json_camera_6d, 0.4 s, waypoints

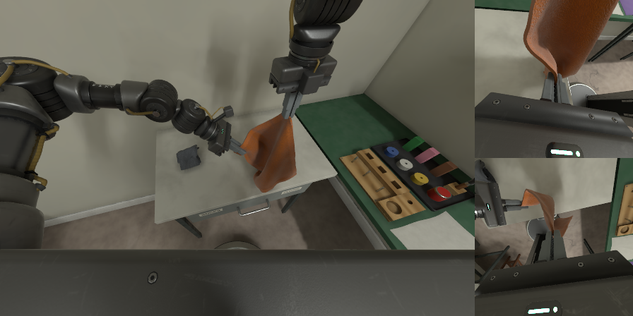R 125 -112 389, 0 57 82, 96 -23 16, 3. L 16 -27 553, 74 42 53, -5 81 -59, 3. Base. Head 0 55. Camera 1422, 0 -57 -82
{"right": {"position": [0.125, -0.112, 0.389], "rotation": [-0.276, -0.788, 0.551, 0.961, -0.226, 0.157], "gripper": 0.003}, "left": {"position": [0.016, -0.027, 0.553], "rotation": [0.676, -0.406, -0.615, -0.047, 0.809, -0.586], "gripper": 0.003}, "base": [0.000, 0.000, 0.000], "head": [0.001, 0.959]}

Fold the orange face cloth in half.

{"right": {"position": [0.145, -0.095, 0.398], "rotation": [-0.694, -0.590, 0.413, 0.720, -0.569, 0.398], "gripper": 0.000}, "left": {"position": [-0.020, -0.032, 0.508], "rotation": [0.871, -0.266, -0.414, -0.031, 0.810, -0.586], "gripper": 0.000}, "base": [0.000, 0.000, 0.000], "head": [0.000, 0.959]}
